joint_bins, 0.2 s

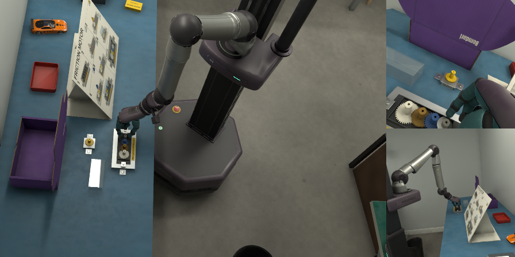R joints 17 61 1 115 20 -40 24, 516 -144 59, 28 14 -95, 58 -81 5, 9, tips 15 30 124, 15 63 125, 6 44 75, -10 40 66, -22 39 59. Torso joints 831. Base. Camera 1281 290 1730, -49 -13 -86, -55 81 20

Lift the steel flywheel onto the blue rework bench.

128 128 128 128 128 128 128 7 128 132 128 128 125 128 128 128 128 128 128 128 128 128 128 128 128 128 128
